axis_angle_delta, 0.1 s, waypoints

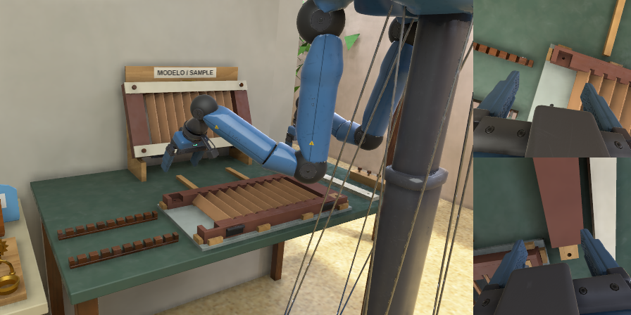R 498 -237 97, 12 -1 -99, -12 -99 0, 82. L 419 391 182, 52 0 -85, 0 -100 0, 94. Base. Camera -540 998 558, 72 -63 -30, -64 -76 5

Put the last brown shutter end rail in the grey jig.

right position: 3.9 -2.1 0.4; rotation: 0.10 0.99 0.00 4.4
left position: 0.0 0.0 0.0
base: 0.0 0.0 0.0
